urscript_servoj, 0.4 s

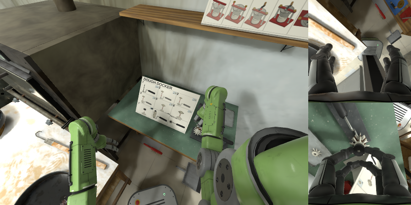R joints 31 -26 85 48 129 136 -12, 418 -397 147, 0 0 -100, -36 93 0, 22, tips 19 -20 146, 18 18 146, -18 5 141, -18 -5 141. L joints 1 -46 84 69 128 137 -142, 394 201 129, 0 0 -100, 0 -100 0, 126, tips 18 74 147, 18 -74 147, -18 -74 147, -18 74 147. Torso joints 825. Base. Camera 108 -20 808, 62 -15 -77, -24 -97 0
servoj([0.5364, -0.4589, 1.4879, 0.8362, 2.2572, 2.3694, -0.2180]) # right
rq_move(211) # right
set_thumb([0.019, -0.020, 0.146]) # right
set_index([0.018, 0.018, 0.146]) # right
set_middle([-0.018, 0.005, 0.141]) # right
set_ring([-0.018, -0.005, 0.141]) # right
servoj([0.0116, -0.8045, 1.4676, 1.2100, 2.2384, 2.3901, -2.4853]) # left
rq_move(0) # left
set_thumb([0.018, 0.074, 0.147]) # left
set_index([0.018, -0.074, 0.147]) # left
set_middle([-0.018, -0.074, 0.147]) # left
set_ring([-0.018, 0.074, 0.147]) # left
set_torso([0.825])
set_base([0.000, 0.000, 0.0000])

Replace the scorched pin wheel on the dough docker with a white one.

servoj([0.5243, -0.5346, 1.5150, 0.8968, 2.2369, 2.3909, -1.1395]) # right
rq_move(241) # right
set_thumb([0.018, 0.013, 0.127]) # right
set_index([0.018, -0.032, 0.112]) # right
set_middle([-0.018, -0.028, 0.117]) # right
set_ring([-0.018, 0.028, 0.117]) # right
servoj([0.0122, -0.8061, 1.4724, 1.2087, 2.2357, 2.3945, -2.4889]) # left
set_torso([0.824])
set_base([0.000, 0.000, -0.0001])
